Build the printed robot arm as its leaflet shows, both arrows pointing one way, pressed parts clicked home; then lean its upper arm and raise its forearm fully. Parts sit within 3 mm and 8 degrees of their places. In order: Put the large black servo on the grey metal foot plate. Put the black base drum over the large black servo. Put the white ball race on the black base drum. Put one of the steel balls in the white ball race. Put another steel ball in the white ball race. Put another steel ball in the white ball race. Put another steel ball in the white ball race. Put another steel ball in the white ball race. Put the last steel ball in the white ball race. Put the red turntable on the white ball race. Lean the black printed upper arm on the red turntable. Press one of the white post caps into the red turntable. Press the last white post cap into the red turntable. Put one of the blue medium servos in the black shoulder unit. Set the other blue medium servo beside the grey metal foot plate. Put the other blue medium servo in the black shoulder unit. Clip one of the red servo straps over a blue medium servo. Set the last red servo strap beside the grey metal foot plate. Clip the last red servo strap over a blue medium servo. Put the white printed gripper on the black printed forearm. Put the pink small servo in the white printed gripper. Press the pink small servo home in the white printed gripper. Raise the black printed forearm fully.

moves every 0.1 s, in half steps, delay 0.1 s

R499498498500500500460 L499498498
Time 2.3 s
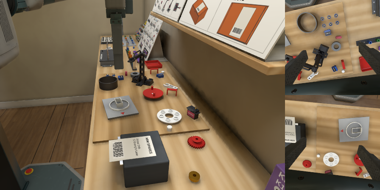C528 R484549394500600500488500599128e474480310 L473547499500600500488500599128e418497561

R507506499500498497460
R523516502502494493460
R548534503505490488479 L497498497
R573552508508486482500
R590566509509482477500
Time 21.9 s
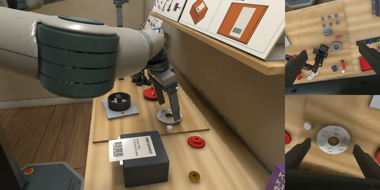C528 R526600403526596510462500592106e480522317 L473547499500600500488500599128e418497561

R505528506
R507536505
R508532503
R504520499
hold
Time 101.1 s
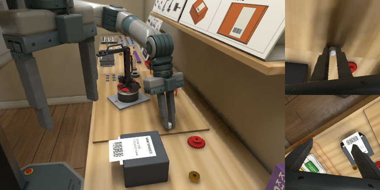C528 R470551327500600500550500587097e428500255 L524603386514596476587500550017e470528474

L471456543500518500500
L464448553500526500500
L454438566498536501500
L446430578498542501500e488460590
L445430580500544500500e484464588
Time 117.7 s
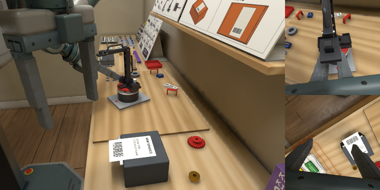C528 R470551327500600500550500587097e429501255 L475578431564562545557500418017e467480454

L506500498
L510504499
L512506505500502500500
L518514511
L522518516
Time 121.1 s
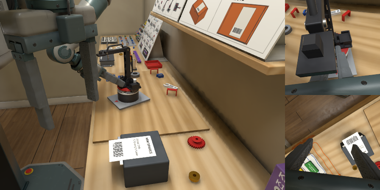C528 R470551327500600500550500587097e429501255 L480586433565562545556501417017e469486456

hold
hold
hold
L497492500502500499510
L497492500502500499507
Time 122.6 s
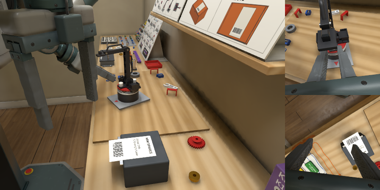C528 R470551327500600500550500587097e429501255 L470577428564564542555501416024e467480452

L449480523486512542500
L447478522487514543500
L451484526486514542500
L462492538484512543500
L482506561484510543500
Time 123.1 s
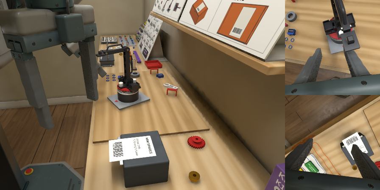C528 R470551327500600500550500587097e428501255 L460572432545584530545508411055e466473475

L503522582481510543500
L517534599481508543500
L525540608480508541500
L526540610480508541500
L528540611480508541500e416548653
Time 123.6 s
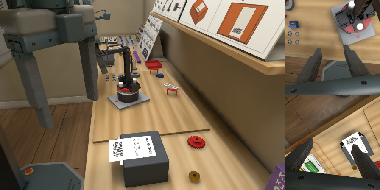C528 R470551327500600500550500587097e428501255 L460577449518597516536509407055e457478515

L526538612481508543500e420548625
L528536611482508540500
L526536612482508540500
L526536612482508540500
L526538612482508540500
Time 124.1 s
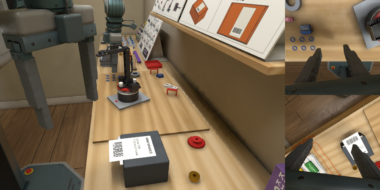C528 R470551327500600500550500587097e428501255 L467585472487599502528505404055e440489543

L527540607482508540500
L521544588486508533500e501548504
L513550555491506521500e513540494
L504544526
hold
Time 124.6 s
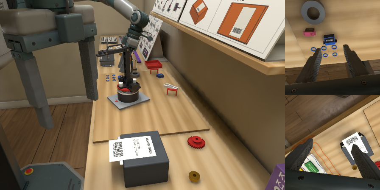C528 R470551327500600500550500587097e428501255 L472595493461592491522500403055e436501549

L498512501
hold
hold
hold
hold
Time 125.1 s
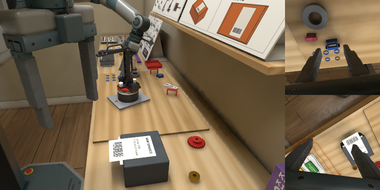C528 R470551327500600500550500587097e428500255 L472598494460591491522500402055e437503548

L490512498
L480528496500498500500
L478536496
L480532496
hold
L494508500
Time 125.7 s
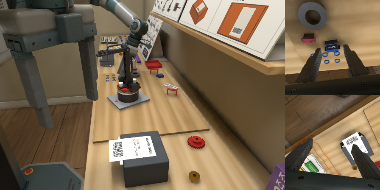C528 R470551327500600500550500587097e428500255 L469603493460591491523500403055e437506548

hold
L497500500500500500473
hold
hold
hold
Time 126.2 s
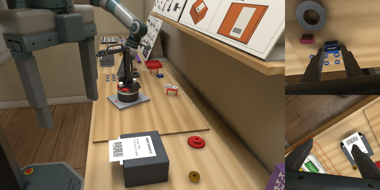C528 R470551327500600500550500587097e428500255 L469605493460591491523500403040e437507549

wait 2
L499478498500498500500
L499460496500494500500
L501452486500480500500e494478505
Re501496502 L502460477500468500500e492480507
L502468469498458501500e491486508
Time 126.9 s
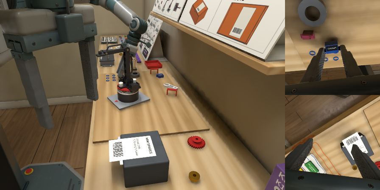C528 R470551327500600500550500587097e428500255 L469600492461591490526500403040e436504549

Re504508502 L505474466500454500500e489492509
L507472465500452500500e488490510
L507474465500452500500e487488509
L507472465500452500500e485484510
Re504506502 L505474466500452500500
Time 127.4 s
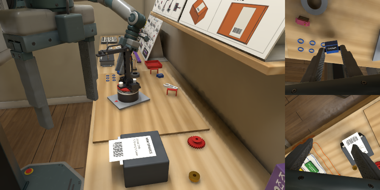C528 R470551327500600500550500587097e428499255 L471594485466591478556501417040e433501551

L507470465499452498500
L508472467499452498500
L508474467499452498500
L508472467500452500500
L508472467498452501500
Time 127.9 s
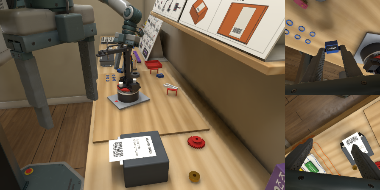C528 R470551327500600500550500587097e428500255 L472589477477592467582500442040e429497554

L508472467498452501500
L508474467499452498500
L510474465499454498500
L510478462500454500500e500478497
L511480458500452500500e508476491
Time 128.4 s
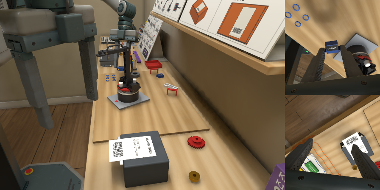C528 R470551327500600500550500587097e428500255 L475583470490592461597500475040e426494556

L512486453500452500500e515472484
L515488447500452500500
L517490446500452500500
L518492445500452500500
L518492445499452498500
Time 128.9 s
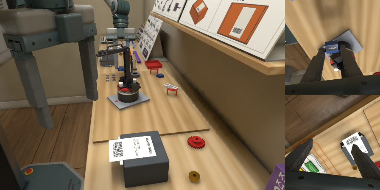C528 R470551327500600500550500587097e428500255 L478580460504592460600500510040e430489552

L518494445499452498500
L517492446499452498500e543474452
L515494447498454501500
L513494454498460501500
L510496465498470501500
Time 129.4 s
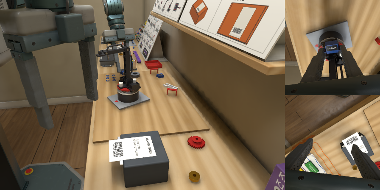C528 R470551327500600500550500587097e428500255 L482579448518592464590500544040e438483544

L504496480499482498500
hold
hold
hold
hold
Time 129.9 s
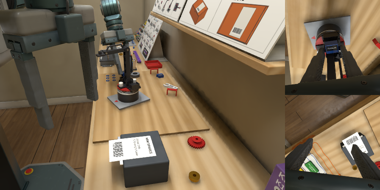C528 R470551327500600500550500587097e428500255 L484579443523591466583500556040e442483539

L498504501503500500500
L498508501504500502500
L498514501
L498516501
L497518500
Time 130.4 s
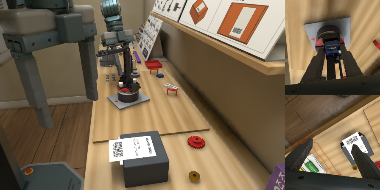C528 R470551327500600500550500587097e428500255 L484581444522592468583500556040e443483538

L497516500
L497512500
hold
L497504503501498502500
hold
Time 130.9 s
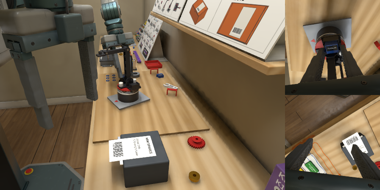C528 R470551327500600500550500587097e428500255 L484583443522592467583500555040e444485538

hold
L497502503
L497500503
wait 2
L497500503500500500510
L497500503500500500506
L497496503
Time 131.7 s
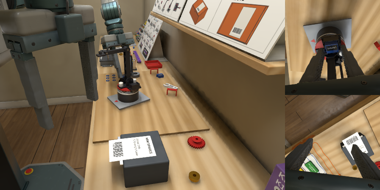C528 R470551327500600500550500587097e428500255 L484583443522592468583500556050e444485538

L494478508
L492464515500498500500e482472510
L494464524497488505500
L501476528494478511500
L506494532490468519500
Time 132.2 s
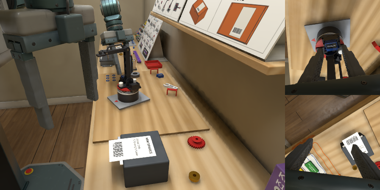C528 R470551327500600500550500587097e428500255 L483579445522592468582501557046e441482540

L512504532489462520509
L515510532487460522500
L515510532489460520500
L513510531489460520500
L513512531489460520500e491516514
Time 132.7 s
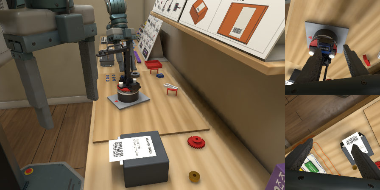C528 R470551327500600500550500587097e428500255 L486579452517592465563517576055e437484545

L515512529487460522500e491516514
L516512531487460522500
L516510531487460522500
L513510531489460520500
L513510531489460520500
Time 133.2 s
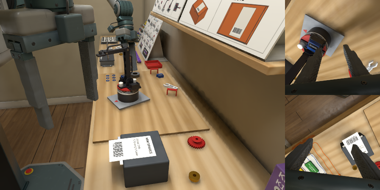C528 R470551327500600500550500587097e428500255 L489582458513591462534532588055e434488548

L513510531489460520500
L516510531489460520500
L516510531489460520500e491514511
L515510529489460520500e492516509
L516510531489460520500e492516509
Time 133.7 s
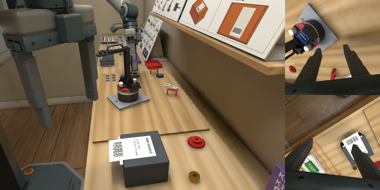C528 R470551327500600500550500587097e428500255 L493584465511590457501543590055e432492551

L515510529487460522500e494518508
L515510529487460522500e495518507
L515510529489460520500e494512505
L518510530489460520500
L518510530489460520500
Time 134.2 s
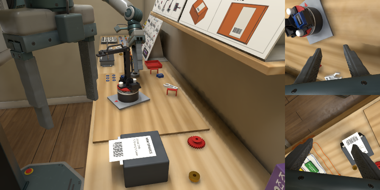C528 R470551327500600500550500587097e428500255 L497587471510587452468548582055e430495554

L518508530489460520500
L515508529489460520500
L516508531489460520500
L518510530487460522500
L518510530487460522500
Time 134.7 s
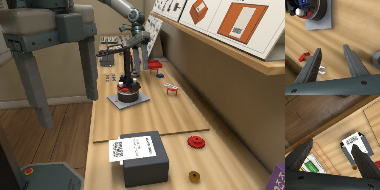C528 R470551327500600500550500587097e428501255 L501589477511585448438547563055e428498555

L518510530487460522500e497508503
L516510531489460520500e498506501
Re501492502 L520510533489460520500
L523510533489460520500
L525512534489460520500
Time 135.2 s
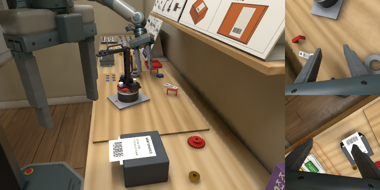C528 R470551327500600500550500587097e428501255 L505592484514582444416539537055e426500556

L527512537489460520500e501528502
L530512538489460520500e503532500
L531512539489460520500e504532499
L534514539489460520500
L534512539489460520500
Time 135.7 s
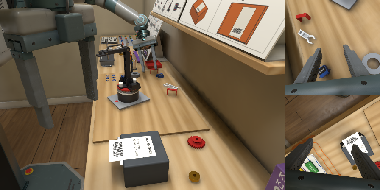C528 R470551327500600500550500587097e428499255 L511595492518579442404527507055e426505557

L534512539489460520500e508528493
Re504504502 L534512539489460520500e508532493
L534514542489460520500
L533514541489462520500
L527510535490468516500
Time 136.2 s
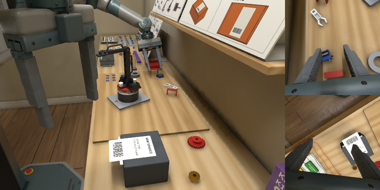C528 R470551327500600500550500587097e428500255 L519598500522577441403510477055e427510556

L521506524492476512500
L509504513495484507500
hold
L500498503
hold
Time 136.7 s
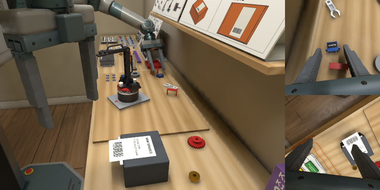C528 R470551327500600500550500587097e428500255 L523600505526576441408500460055e429513555

hold
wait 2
L497498497
hold
hold
L499496498
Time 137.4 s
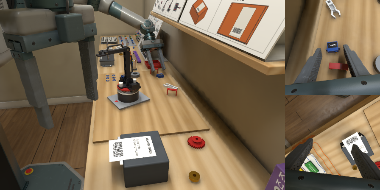C528 R470551327500600500550500587097e428500255 L523600505526576441408500460055e428513555

hold
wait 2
L502512487501502502500
L507524478
L509532474
L507528478
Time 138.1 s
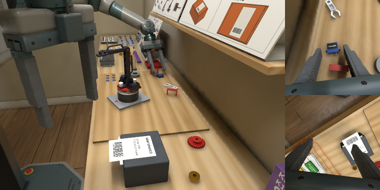C528 R470551327500600500550500587097e428500255 L524601503525577441408500461055e430514554

L504518486
hold
hold
hold
L497498500500500500473
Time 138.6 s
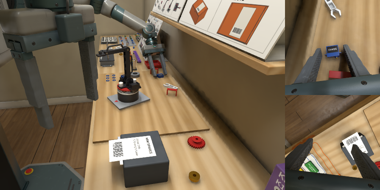C528 R470551327500600500550500587097e428500255 L525605500525577441408500461055e432516552

hold
hold
hold
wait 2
L497486500
L496474498
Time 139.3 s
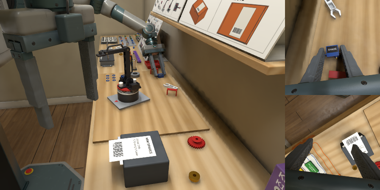C528 R470551327500600500550500587097e428500255 L525605500525577441408500461040e432516552

L495470494
L494474490
L490484485
L487490479
L477494462
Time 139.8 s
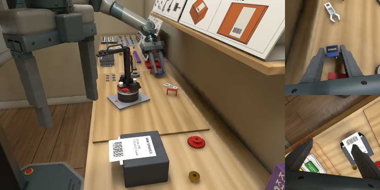C528 R470551327500600500550500587097e428500255 L524601499525577441408500461040e431513553

L467498441
L452502414
L441506395
L437504388e515468490
L438504392
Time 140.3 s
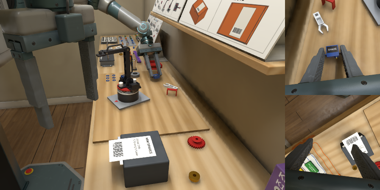C528 R470551327500600500550500587097e428500255 L517601486525577441408500461040e430510554

L452502417
L467504444
L482504470
L490508485
L493514492
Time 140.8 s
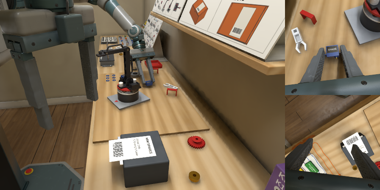C528 R470551327500600500550500587097e428499255 L508602469525577441408500461040e434504551

L495518497
L497514500
hold
hold
hold
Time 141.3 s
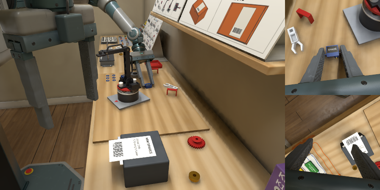C528 R470551327500600500550500587097e428499255 L508605468525577441408500461040e434506550

L498502501501500502510
L498502501501500502508
hold
hold
R502502511503502503460 L495492507
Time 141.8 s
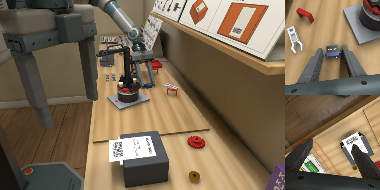C528 R470551327500600500550500587097e428499255 L508605468524577441408499461047e435506550

R509508532508506506460 L489476518
R521520561516510512466 L481460533502502499500
R532530592524514519500 L467448544506510498500e452478536
R539538615530518522500 L452444555513520497500e448472537
R545540628534520524500 L439446558521530497500e446470536
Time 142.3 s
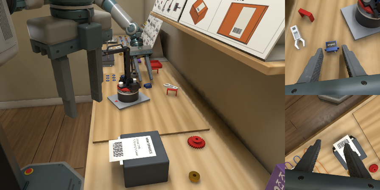C528 R474555338492599510555496583057e434501258 L504599474523578442407501464048e430503554

R548540631535520525500 L431448560524536497500e451476532
R549542630535520525500 L426450561527540498500e451476529
R549542630535522525500 L426450561527540498500
R550542631537522524500 L426450564529540496500
R550538631537522524500 L428450563529540496500
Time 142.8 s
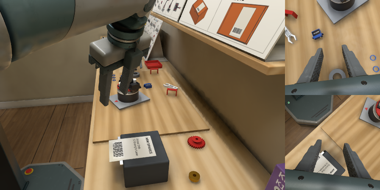C528 R484564366477591536568489572055e450508270 L490589487512587453401508490048e418497561

R550538631537522524500 L425450563527540498500e450478522
R552538630537522524500 L426450564527540498500e452490521
R552538630537522524500 L426448564527540498500
R553534628535522525500 L429448565529542496500
R553532628532522525500e544570584 L429448565530542498500
